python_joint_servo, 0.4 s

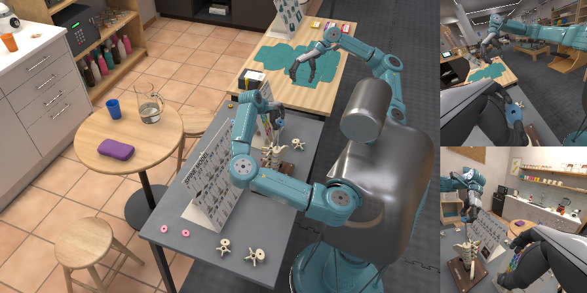R joints 126 72 -91 90 131 -75 -5, 492 -309 1119, -20 43 -88, 82 57 9, 55, tips 15 12 124, 23 81 125, 6 81 125. L joints 107 19 -74 85 122 -74 0, 440 -42 1074, -43 -10 -90, -23 97 0, 25, tips 16 -19 107, 17 -74 107, 6 -45 63. Torso joints 221. Base. Camera -7 903 1988, 45 -54 -71, -80 -60 -4
right.servo_j([2.193, 1.261, -1.582, 1.566, 2.295, -1.316, -0.090])
right.gripper.move(0.055)
right.move_thumb(0.015, 0.012, 0.124)
right.move_index(0.023, 0.081, 0.125)
right.move_middle(0.006, 0.081, 0.125)
left.servo_j([1.872, 0.337, -1.292, 1.487, 2.125, -1.285, -0.006])
left.gripper.move(0.025)
left.move_thumb(0.016, -0.019, 0.107)
left.move_index(0.017, -0.074, 0.107)
left.move_middle(0.006, -0.045, 0.063)
torso.move(0.221)
base.move(0.000, 0.000, 0.000)

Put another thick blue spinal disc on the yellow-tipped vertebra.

right.move_thumb(0.014, 0.012, 0.124)
right.move_index(0.023, 0.082, 0.125)
right.move_middle(0.006, 0.082, 0.125)
left.servo_j([1.854, 0.343, -1.298, 1.501, 2.111, -1.271, -0.009])
left.gripper.move(0.010)
left.move_thumb(0.016, -0.024, 0.106)
left.move_index(0.017, -0.069, 0.106)
